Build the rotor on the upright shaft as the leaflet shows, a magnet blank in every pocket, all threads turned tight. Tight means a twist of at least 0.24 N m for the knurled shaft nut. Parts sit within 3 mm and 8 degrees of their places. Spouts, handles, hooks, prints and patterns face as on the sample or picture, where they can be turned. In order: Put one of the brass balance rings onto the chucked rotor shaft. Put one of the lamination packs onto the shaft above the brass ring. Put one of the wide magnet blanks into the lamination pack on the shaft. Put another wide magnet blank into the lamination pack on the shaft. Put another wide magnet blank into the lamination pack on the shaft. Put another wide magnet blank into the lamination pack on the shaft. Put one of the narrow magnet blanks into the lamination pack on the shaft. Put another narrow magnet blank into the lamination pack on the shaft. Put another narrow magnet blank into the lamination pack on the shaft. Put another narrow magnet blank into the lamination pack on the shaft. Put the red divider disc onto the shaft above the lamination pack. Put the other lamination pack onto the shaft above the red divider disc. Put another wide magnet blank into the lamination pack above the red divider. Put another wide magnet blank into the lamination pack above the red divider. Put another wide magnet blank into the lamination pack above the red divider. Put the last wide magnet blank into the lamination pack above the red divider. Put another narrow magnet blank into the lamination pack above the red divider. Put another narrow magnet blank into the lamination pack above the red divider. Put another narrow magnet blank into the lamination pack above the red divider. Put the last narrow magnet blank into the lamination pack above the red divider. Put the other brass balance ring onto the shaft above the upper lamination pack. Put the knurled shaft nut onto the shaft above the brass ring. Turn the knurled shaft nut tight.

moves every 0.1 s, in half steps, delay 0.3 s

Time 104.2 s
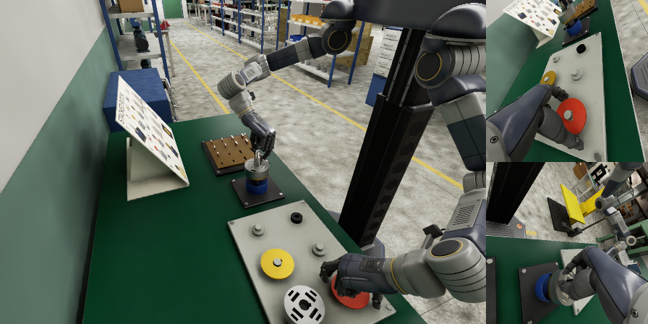C535 R511613421492597479591499459004t515533624i516559625m506545565r490543557l478541552e511568512 L555637323500600500581500441091t515507625i524400626m506400625r490460566l478461560e633591353

Rt500498500i500502500
Rt500497500i500504500
Rt500496500i499505500
Ri499507500m500498503r500500502l500498502
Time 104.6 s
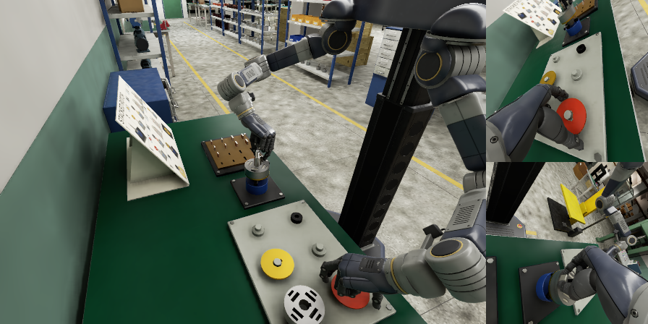C535 R511614421492597479591498459005t515532624i516560626m506545565r490543557l478541552e512568512 L555637323500600500581500441091t515507625i524400626m506400625r490460566l478461560e633591353

Rm500498504r500497504l501498503
Rt500499500i500502500m500500503r500497504l501499505
Rm500500502r500500502
Rm500500502r500500502l500500503
